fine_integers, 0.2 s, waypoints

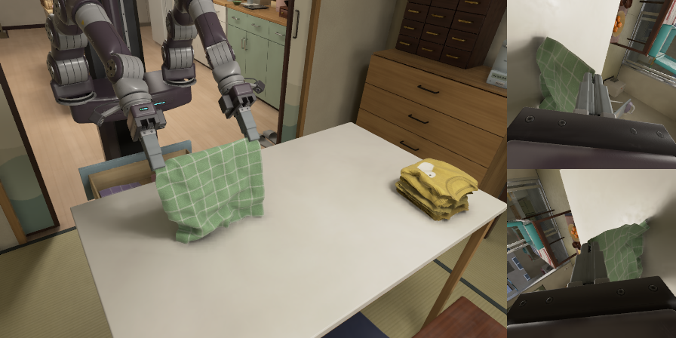R 701 -115 1012, 71 0 -70, -70 0 -71, 2. L 697 128 1014, 73 0 -69, 69 1 73, 3. Base. Camera 1327 -280 1420, -69 46 -56, 53 85 4
70131,-11470,101172,-17517,17573,-7377,238,69664,12762,101411,17355,17504,7487,286,0,0,0

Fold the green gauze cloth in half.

68128,-11570,99117,-17856,17913,-6978,64,67658,12684,99357,17619,17800,7108,529,28,-12,0
